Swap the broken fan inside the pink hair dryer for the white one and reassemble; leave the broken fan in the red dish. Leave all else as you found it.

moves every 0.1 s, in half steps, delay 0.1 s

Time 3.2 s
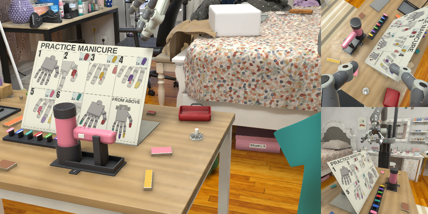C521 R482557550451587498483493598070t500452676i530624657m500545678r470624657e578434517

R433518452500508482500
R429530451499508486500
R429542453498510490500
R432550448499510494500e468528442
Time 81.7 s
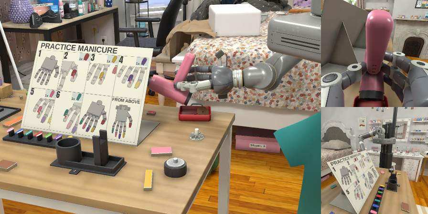C521 R513611600403517516516500599025t500473675i530522676m500521676r470532679e656537611

R494472497493500466500
R496476496495500466500
R496480498497498465500
R500482500500496465500
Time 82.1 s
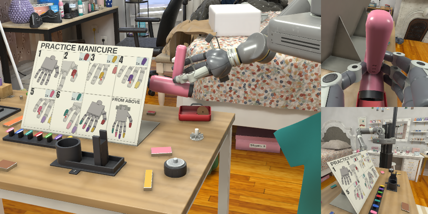C521 R513606599411543513515500599025t500473675i530522676m500521676r470532679e641508617

R503484500502494468500
R507486499508490471500
R510488499512484472500
R513488499515480475500
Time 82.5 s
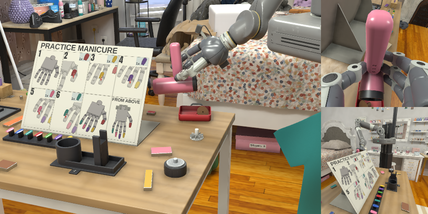C521 R514604599423563510507493599025t500473675i530522676m500521676r470532679e623481614

R513488499516476476500
R514490498515474478500
R516492499515474478500
R516490499515472478500
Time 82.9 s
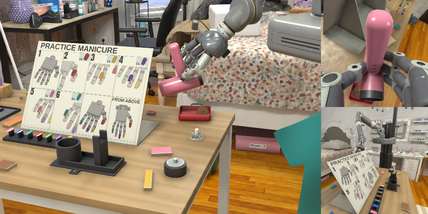C521 R517602598434575505487482597025t500473675i530522676m500521676r470531679e612465605

R514490498512472478500
R516492496511470479500
R514492498510470482500
R514490498510470482500
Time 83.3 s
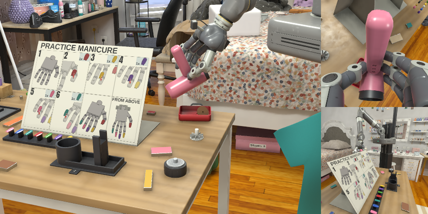C521 R521601598446584499462476589025t500473675i530522676m500521676r470531679e606456598

R513490493509468480500
R508488485509468483500
R501486475509468486500
R493484457510468488500
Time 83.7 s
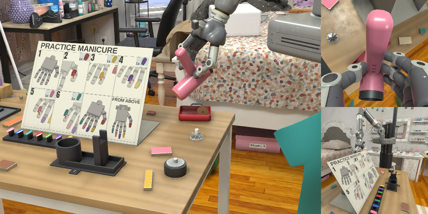C521 R523599595458591494438476575025t500473675i530522676m500521676r470531679e602451593

R485480446512466492500
R479478434512466492500
R477478431512466492500
R475478430511464495500
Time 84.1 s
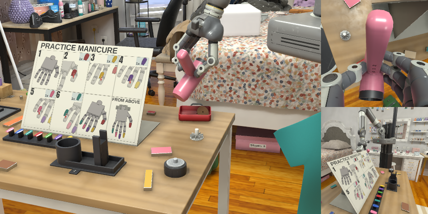C521 R520595583466594493420475554025t500473675i530522676m500521676r470531679e592444582

R475476430510464496500
R477476429509464495500
R475478427509464495500
R474478428509464495500
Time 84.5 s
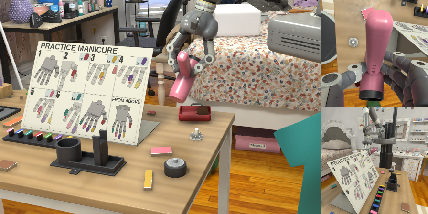C521 R515590567472596492407475527025t500473675i530522676m500521676r470531679e585439572

R474478428510464496500
R471480431509464497500
R465482437510464499500
R456486442510466502500
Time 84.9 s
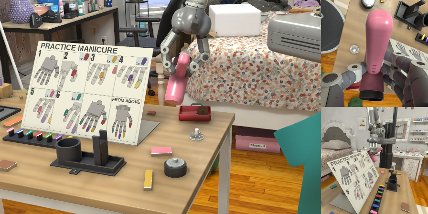C521 R509586551477597492403477499025t500473675i530522676m500521676r470531679e579437564

R449490446511466503500e464506479
R446494452513468507500e461508476
R440496457514468509500
R438496457517468509500
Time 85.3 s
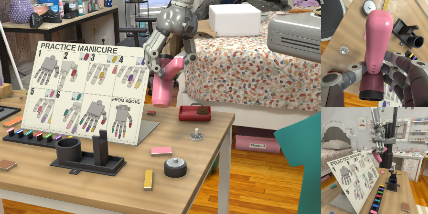C521 R499585541476597495406475475025t500473675i530522676m500521676r470531679e573438560

R435496457517468509500
R435498460517468509500
R436498464518468508500
R432500465520468509500
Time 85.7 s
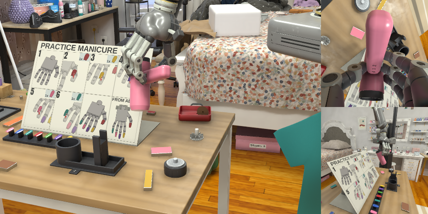C521 R483585531470595501420475446025t500473675i530522676m500521676r470531679e560442550

R429502468520470509500
R427504472521470508500
R423506476524470508500
R421506478524472508500
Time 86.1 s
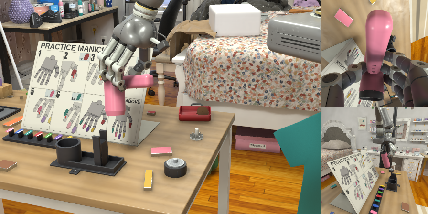C521 R467586524464593508436482425025t500473675i530522676m500521676r470531679e549448543

R423506476522472506500
R427510478522472506500
R433514481522474506500
R443524483518480505500
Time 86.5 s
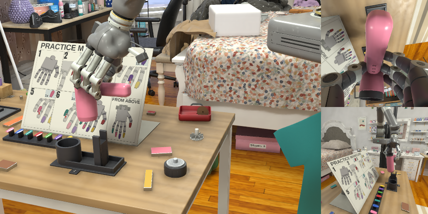C521 R450589518457589515455494411025t500473675i530522676m500521676r470531679e539456535

R455534487514484503500
R472544493510490502500e465542483
R487550498506494503500e469540488
R496548501
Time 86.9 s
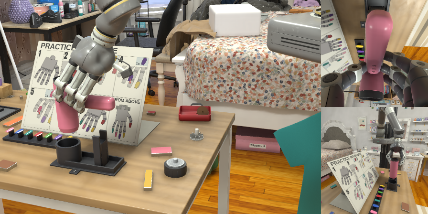C521 R441598515454587519465502406025t500473675i530522676m500521676r470531679e531465531

R500540503
R501526501
R503516503
R501506501
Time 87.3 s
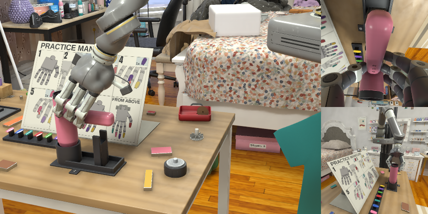C521 R440606516454586519466502406025t500473675i530522676m500521676r470531679e529470530

hold
hold
hold
R503502500
R501506501
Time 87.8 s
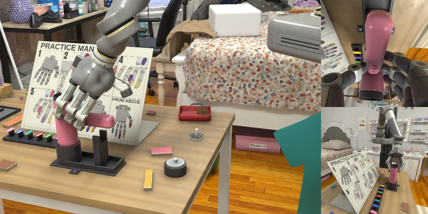C521 R440607516453586519465502406025t500473675i530522676m500521676r470531679e528470530

R501510501501498499500
R501510501
R501510501500498500500
R503508500
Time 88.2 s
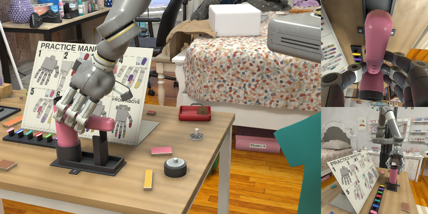C521 R440610516454587518467502406025t500473675i530522676m500521676r470531679e527472530

R504508502
R501508501
R501508501
hold
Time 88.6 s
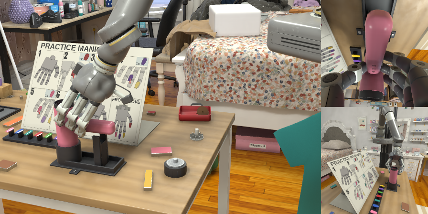C521 R440612516453587518467502406025t500473675i530522676m500521676r470531678e526473529

R501500499
R501500499500504500500
R501498499500506500500
R501500499t500519494i500492498
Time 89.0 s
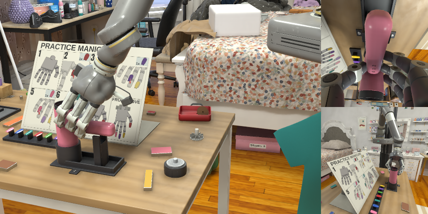C521 R440612516454587519465502406025t500473675i530522676m500521676r470531678e526474529

R501502501
R501504501500498500500
R501506501
R501508501
